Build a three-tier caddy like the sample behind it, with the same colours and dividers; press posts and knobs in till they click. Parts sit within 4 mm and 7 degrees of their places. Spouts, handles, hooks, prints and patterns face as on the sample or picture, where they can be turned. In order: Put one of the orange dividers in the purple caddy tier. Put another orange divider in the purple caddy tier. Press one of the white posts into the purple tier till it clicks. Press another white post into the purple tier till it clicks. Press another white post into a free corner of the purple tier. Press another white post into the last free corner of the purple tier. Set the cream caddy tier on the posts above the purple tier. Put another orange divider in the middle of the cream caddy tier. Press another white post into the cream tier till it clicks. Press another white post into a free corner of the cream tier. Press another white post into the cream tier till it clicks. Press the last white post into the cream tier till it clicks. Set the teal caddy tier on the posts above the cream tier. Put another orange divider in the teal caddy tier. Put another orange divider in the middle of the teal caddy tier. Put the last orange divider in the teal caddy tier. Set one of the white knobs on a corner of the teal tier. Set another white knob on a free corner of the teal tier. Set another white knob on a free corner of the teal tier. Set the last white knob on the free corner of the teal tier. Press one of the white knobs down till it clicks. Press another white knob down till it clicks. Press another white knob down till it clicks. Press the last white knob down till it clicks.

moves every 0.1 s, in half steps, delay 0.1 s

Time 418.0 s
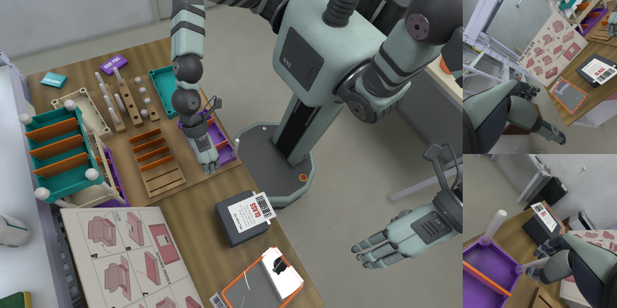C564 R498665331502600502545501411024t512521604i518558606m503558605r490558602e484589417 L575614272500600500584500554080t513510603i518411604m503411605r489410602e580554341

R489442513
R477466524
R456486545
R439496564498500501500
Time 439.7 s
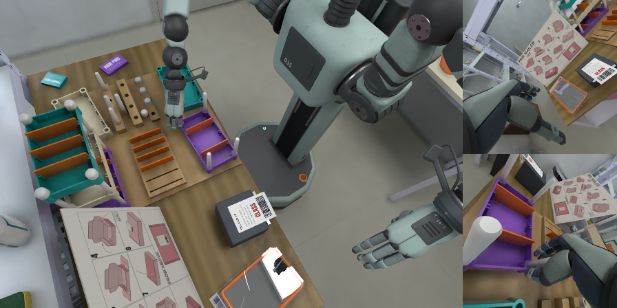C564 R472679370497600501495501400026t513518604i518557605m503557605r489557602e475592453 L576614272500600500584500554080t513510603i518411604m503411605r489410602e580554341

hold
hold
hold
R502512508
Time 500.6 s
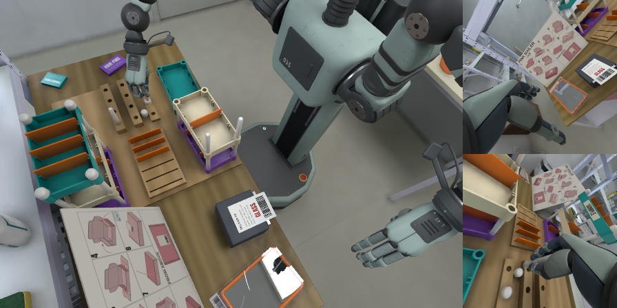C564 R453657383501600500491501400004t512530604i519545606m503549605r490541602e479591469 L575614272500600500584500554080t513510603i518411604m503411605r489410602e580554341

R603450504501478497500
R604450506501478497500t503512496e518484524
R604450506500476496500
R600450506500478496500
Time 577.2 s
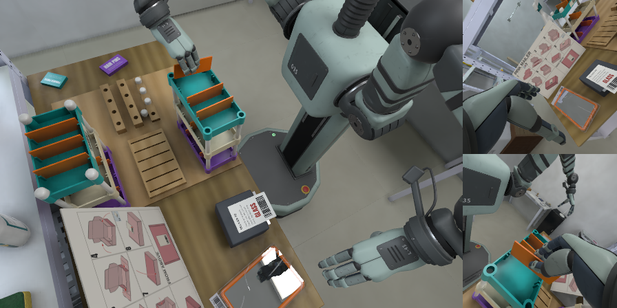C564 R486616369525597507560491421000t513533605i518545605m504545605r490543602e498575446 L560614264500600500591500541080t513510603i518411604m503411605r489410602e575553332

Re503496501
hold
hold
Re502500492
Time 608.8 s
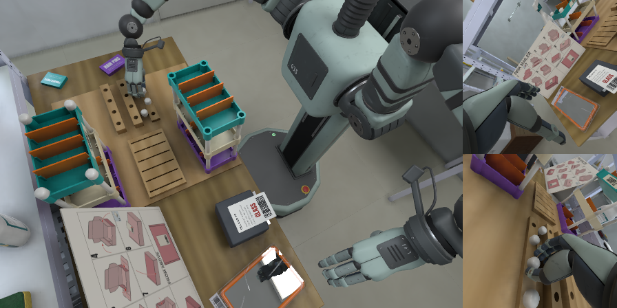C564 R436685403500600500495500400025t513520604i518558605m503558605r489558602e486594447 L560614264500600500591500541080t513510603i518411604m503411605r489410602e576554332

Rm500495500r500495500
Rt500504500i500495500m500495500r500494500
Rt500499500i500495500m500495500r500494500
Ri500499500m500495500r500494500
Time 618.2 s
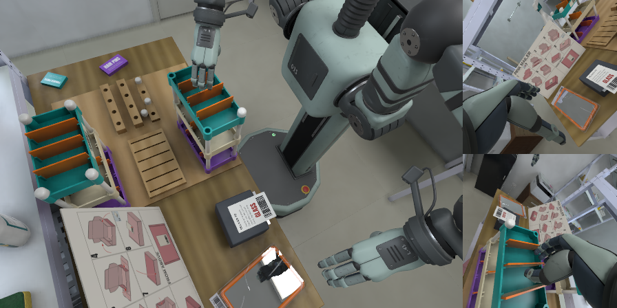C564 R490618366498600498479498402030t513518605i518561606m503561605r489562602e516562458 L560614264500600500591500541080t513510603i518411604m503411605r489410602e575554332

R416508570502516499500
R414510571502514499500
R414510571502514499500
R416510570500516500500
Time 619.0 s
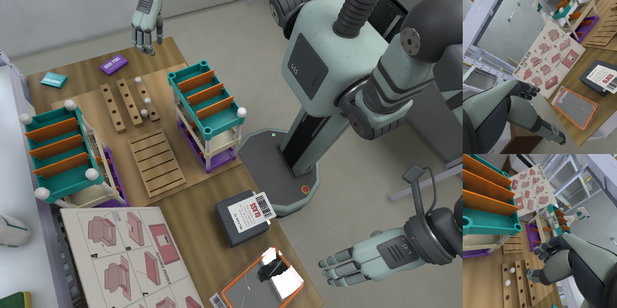C564 R456624394500600500457500410030t513518605i518561606m503561605r489562602e511570470 L560614264500600500591500541080t513510603i518411604m503411605r489410602e575554332

R425550563502522499500
R429560558500518500500
R438572553500512500500
R447582548
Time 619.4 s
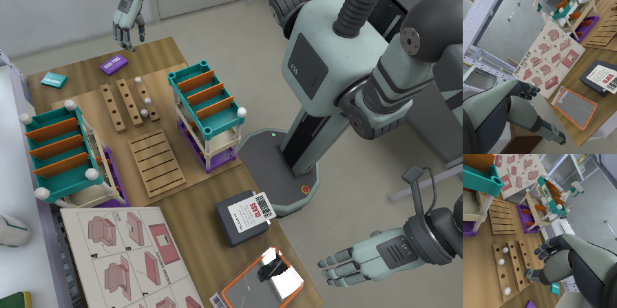C564 R440636406501600500446500416031t513518605i518561606m503561605r489562602e505576473 L560614264500600500591500541080t513510603i518411604m503411605r489410602e575554331

R455590539
R465596531
R474602524
R485604518
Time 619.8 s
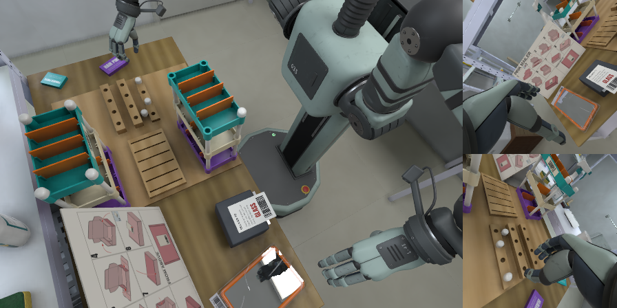C564 R432657413501600500446501416031t513518605i518561606m503561605r489562602e498586474 L560614264500600500591500541080t513510603i518411604m503411605r489410602e575553332

R492600511
R497588506
R499566503
R501544502
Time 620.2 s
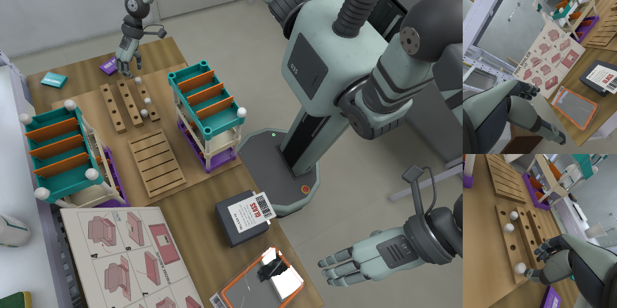C564 R430676415501600500446501416031t513518605i518561606m503561605r489562602e493594473 L560614264500600500591500541080t513510603i518411604m503411605r489410602e575553332

R503520501
hold
hold
hold
hold
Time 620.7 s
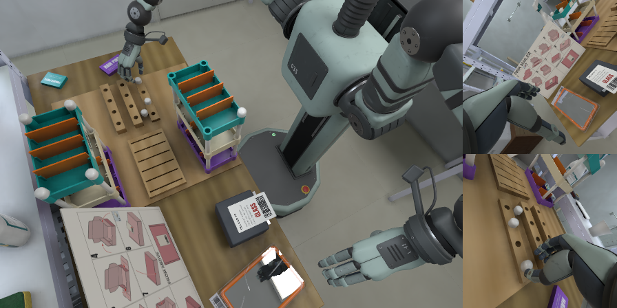C564 R430679415501600500446500416031t513518605i518561606m503561605r489562602e492596473 L560614264500600500591500541080t513510603i518411604m503411605r489410602e575553332

hold
hold
hold
R502498499
R503498496
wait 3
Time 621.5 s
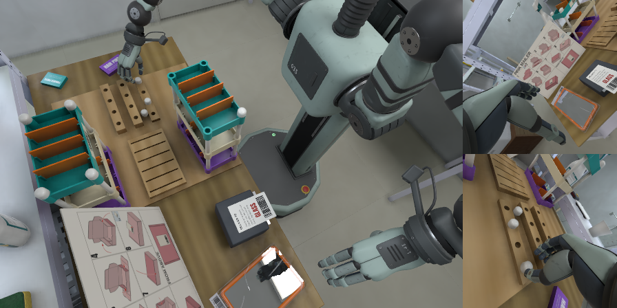C564 R430678414501600500446500416031t513518605i518561606m503561605r489562602e492596472 L560614264500600500591500541080t513510603i518411604m503411605r489410602e575553332

R502508503
R502520503t500502500i499498500m500499500r500498500
R502528503t500504499r500497500
R501526502t500508499i500495499m500498500
R501514502t500501500i500499500m500501500
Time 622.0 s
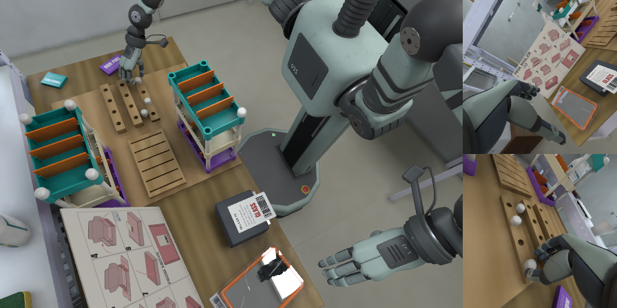C564 R430684415501600500446500416025t513521604i517559605m503560605r489559602e491598472 L560614264500600500591500541080t513510603i518411604m503411605r489410602e575553332

Rm500499500
Rt500497500
Rt500501500i500498500r500498500
R502498499t500505500i500494500m500496500r500494500
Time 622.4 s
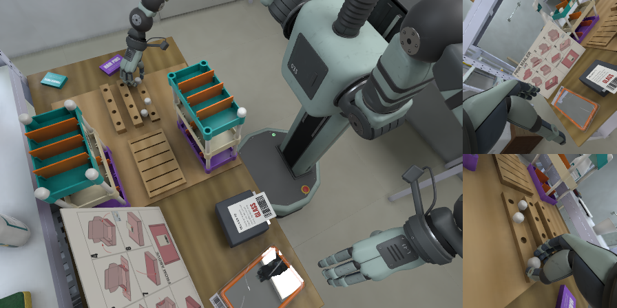C564 R430684415501600500446500416026t513520604i517558606m503559605r489559602e491598472 L560614264500600500591500541080t513510603i518411604m503411605r489410602e575553332

Rt500505500m500496500
Rt500502500i500494500m500496500r500494500
Rt500499500i500494500m500495500r500494500
Ri500499500r500494500
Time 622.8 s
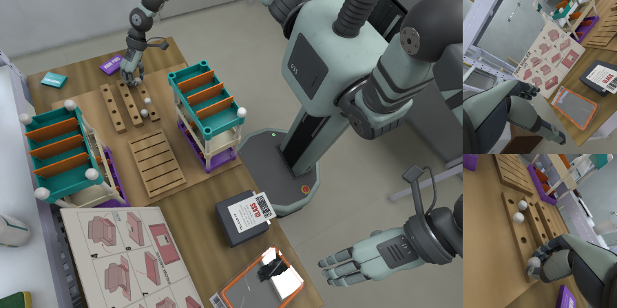C564 R430684415501600500446500416019t513522605i518553606m503555605r489552602e491598472 L560614264500600500591500541080t513510603i518411604m503411605r489410602e575553332

Ri500500499m500495500r500494500
Rm500495500r500494500
Rm500495500r501495500
Rt500506499i500497500m500500499r501500499
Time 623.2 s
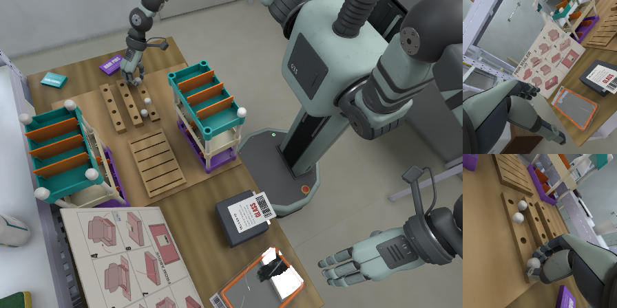C564 R430684415501600500446500416018t513520605i518552605m503550606r489545603e491598472 L560614264500600500591500541080t513510603i518411604m503411605r489410602e575553332

Rt500511498i500494499m500500499
Rt501515496i500492498m500499498r500502500
R503496501t500511497i500494498m500497499
R503486501t501508498i499495498
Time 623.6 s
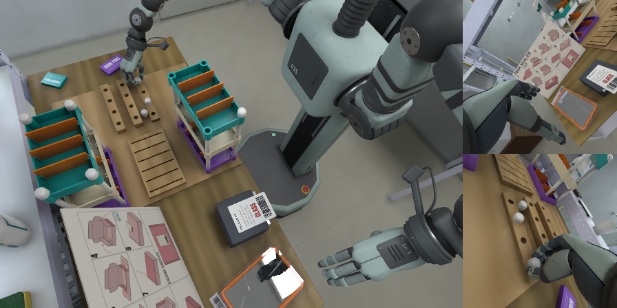C564 R430684415501600500446500416015t513524604i518551606m503552605r490546602e491598472 L560614264500600500591500541080t513510603i518411604m503411605r489410602e575553332

R502468499
R503440498
R504416495
R509398491
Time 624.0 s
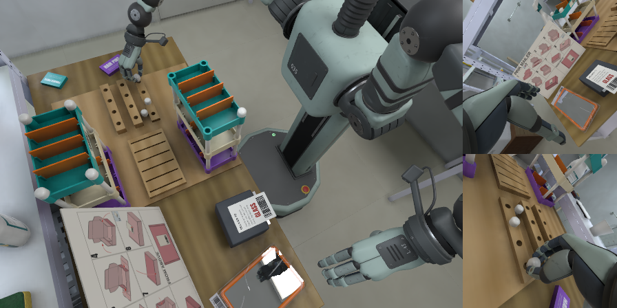C564 R430675414501600500446500416016t513523604i517552605m503551605r490546602e494593473 L560614264500600500591500541080t513510603i518411604m503411605r489410602e575553332

R512388484
R519386476e528452496
R526392469
R533398461
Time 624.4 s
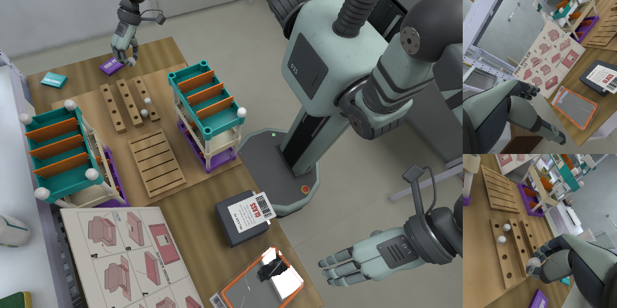C564 R434650410500600500446500416016t513523604i517552605m503551605r490546602e500582473 L560614264500600500591500541080t513510603i518411604m503411605r489410602e575553332

R540402452
R548410443
R553420436501500502500t500507498
R558430428
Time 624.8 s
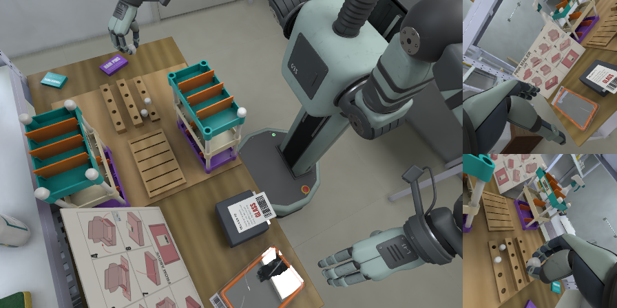C564 R443631398500600500446500416016t513523604i517551605m503551605r490546602e506572468 L560614264500600500591500541080t513510603i518411604m503411605r489410602e575553332

R563440424499500503500
R566452422
R569458418
R571466414
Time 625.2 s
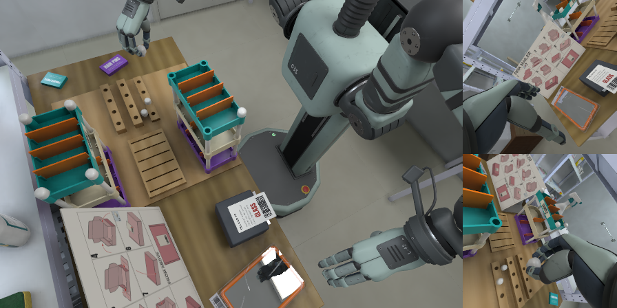C564 R457620381499600500446499416016t513523604i517551605m503551605r490546602e511565460 L560614264500600500591500541080t513510603i518411604m503411605r489410602e575553332

R571472414501500502500e515478448
R571476414
R571476414498500501500
R571476414498500501500
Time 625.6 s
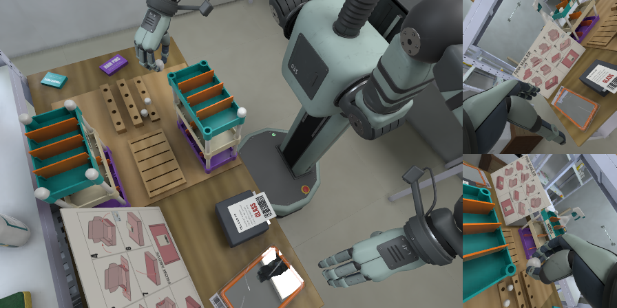C564 R470616365498600501446500416016t513523604i517551605m503551605r490546602e515560448 L560614264500600500591500541080t513510603i518411604m503411605r489410602e575553332

R572476416499500503500
R574476415
R572478416
R568486421498500501500
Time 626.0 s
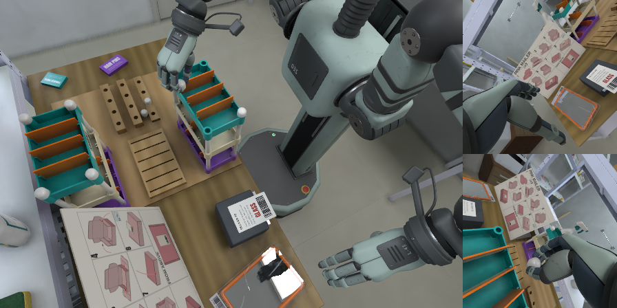C564 R487611344497600500446499416016t513523604i517551605m503551605r490546602e522557433 L560614264500600500591500541080t513510603i518411604m503411605r489410602e575553332

R559498430
R544522448
R526546469
R512548489
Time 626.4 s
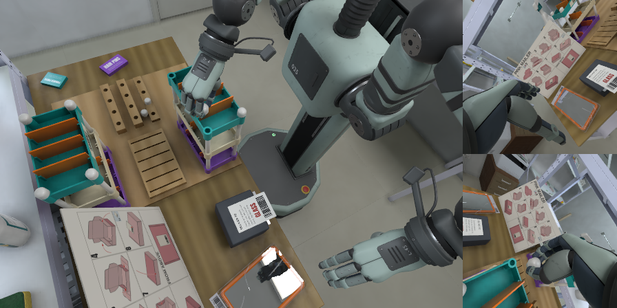C564 R497615332497600500446498416016t513523604i517551605m503551605r490546602e526557422 L560614263500600500591500541080t513510603i518411604m503411605r489410602e575553332

R504536500
R502518503
R502506503
R502500503501500502500t499507499m501497498
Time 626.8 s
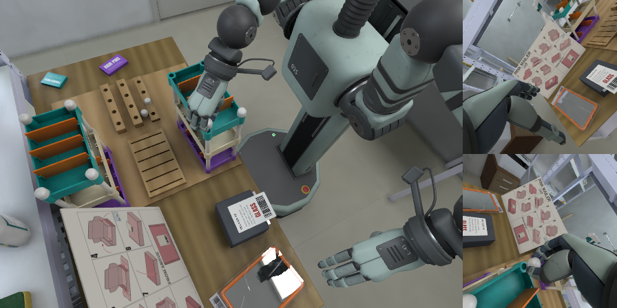C564 R497620331497600500446498416016t513523604i517551605m503551605r490546602e524558421 L560614264500600500591500541080t513510603i518411604m503411605r489410602e575553332

hold
hold
hold
hold
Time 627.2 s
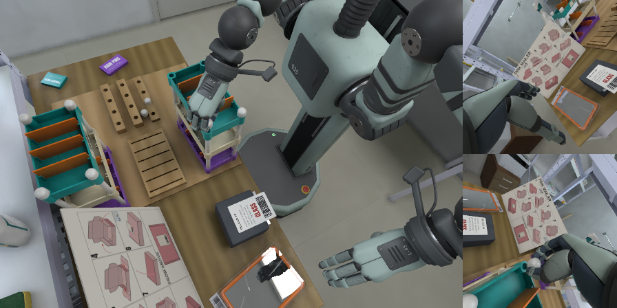C564 R497620331496600500446498416016t511522605i517551605m504551605r490546602e525558421 L560614263500600500591500541080t513510603i518411604m503411605r489410602e575553332

hold
Rt501508498i500496499
R500498504
hold
hold
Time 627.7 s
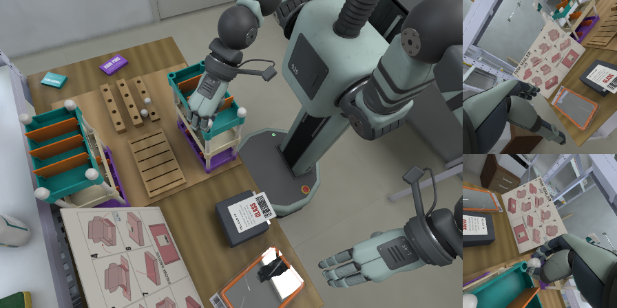C564 R497620332496600500446498416016t512523605i518551605m504551605r490546602e525558421 L560614263500600500591500541080t513510603i518411604m503411605r489410602e575553332

hold
R503500505499500498500
R505504504499500494500
R506508503500500491500
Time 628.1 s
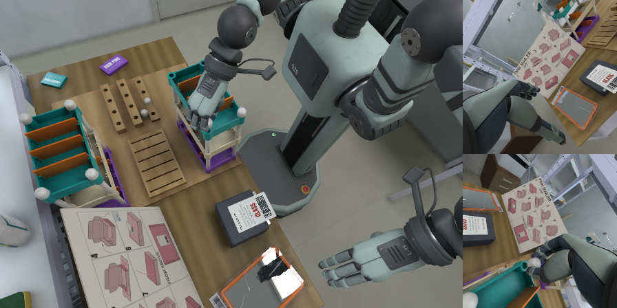C564 R497621332498600500446499416016t512523605i518551605m504551605r490546602e524558422 L560614264500600500591500541080t513510603i518411604m503411605r489410602e575553332

R504508503501500493500
R498508501500500496500
R494508501
R497508502t502508498i500495499
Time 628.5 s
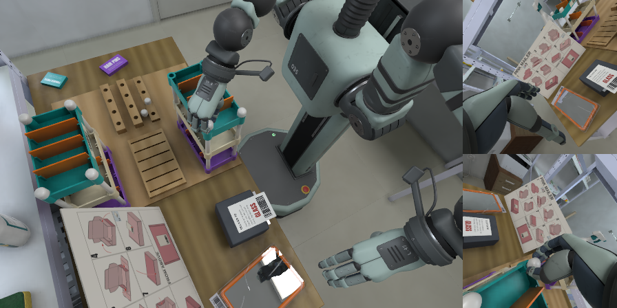C564 R497623332502600500446501416016t512523605i518551605m504551605r490546602e522559422 L560614263500600500591500541080t513510603i518411604m503411605r489410602e575553332

R499510503
R502512503
R502512503
R502510503
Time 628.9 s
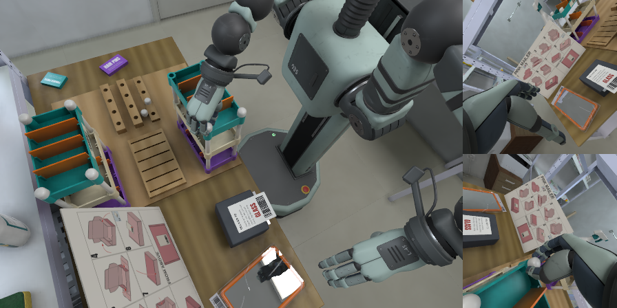C564 R497625332502600500446501416016t513523604i518551606m504551605r490546602e521560421 L560614263500600500591500541080t513510603i518411604m503411605r489410602e575553332

hold
hold
hold
Rt500504499i500497499m500498499
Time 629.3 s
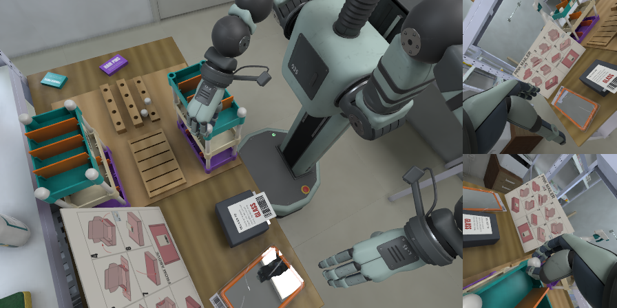C564 R497626332502600500446501416016t513523604i518551606m504551605r490546602e521560421 L560614264500600500591500541080t513510603i518411604m503411605r489410602e575553332

Rt500499500i500499500m500499500
Ri500501500m500501500r500501500
hold
Rt500499500i500502500m500502500r500502500
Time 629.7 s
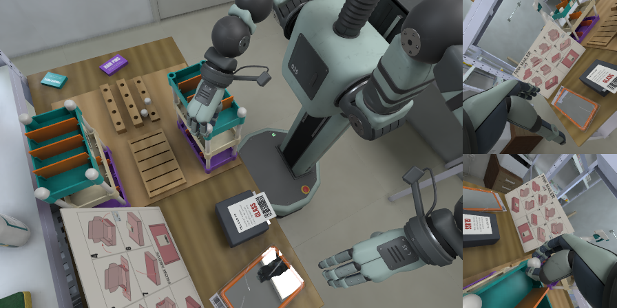C564 R497626332502600500446501416019t513521605i518552606m504553605r490547602e521560421 L560614264500600500591500541080t513510603i518411604m503411605r489410602e575553332

Rm500502500r500502500
Rt500495500i500506500m500506500r500506500
Rt500497500i500507500r500508500
Rt500499500i499505500r500508500
Rt500501500r500508500
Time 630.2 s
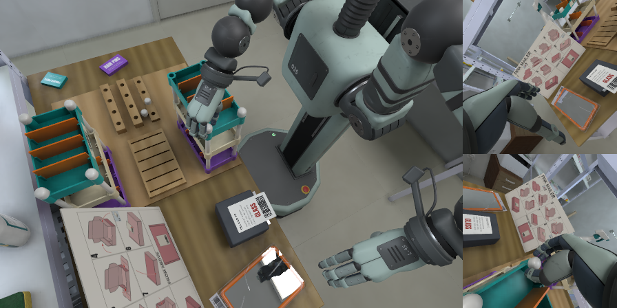C564 R497626332502600500446501416028t513518605i518559606m504558605r490554602e521560421 L560614264500600500591500541080t513510603i518411604m503411605r489410602e575553332

R501492502
R501480502
R498462505e503498505
R496440509
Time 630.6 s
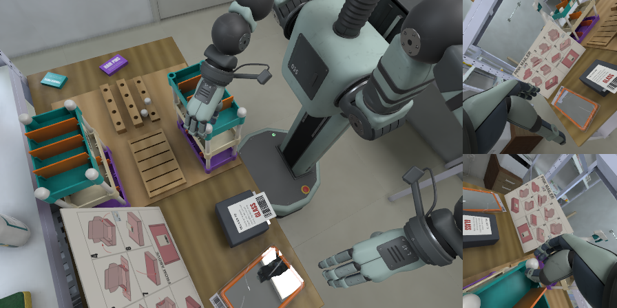C564 R497622332502600500446501416027t513519605i517559606m504559605r490559602e522560422 L560614263500600500591500541080t513510603i518411604m503411605r489410602e575554332

R484434520t500498500i500502500m500503501r500502500
R471446534500504500500
R454474553500506500500m500502500
R439498571500508500500
